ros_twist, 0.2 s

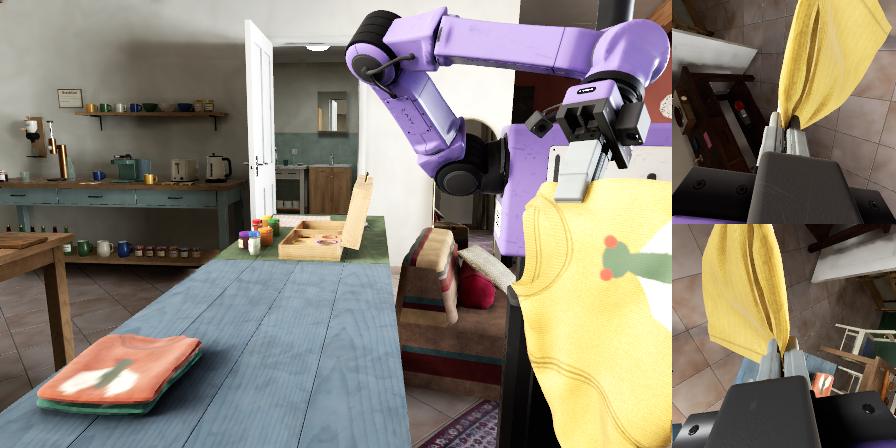R 476 -133 1139, 57 -31 -76, 58 -50 64, 7. L 564 -31 1141, 39 -52 -76, -57 51 -64, 7. Base. Camera 999 -257 1197, -95 -25 -19, -26 97 0

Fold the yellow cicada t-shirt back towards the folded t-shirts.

right_twist: {linear: {x: -0.003, y: -0.004, z: 0.002}, angular: {x: 0.00, y: 0.00, z: 0.00}}
right_gripper: {position: 0.006}
left_twist: {linear: {x: 0.001, y: -0.004, z: -0.001}, angular: {x: 0.00, y: 0.00, z: 0.00}}
left_gripper: {position: 0.005}
cmd_vel: {linear: {x: 0.009, y: 0.000}, angular: {z: -0.22}}
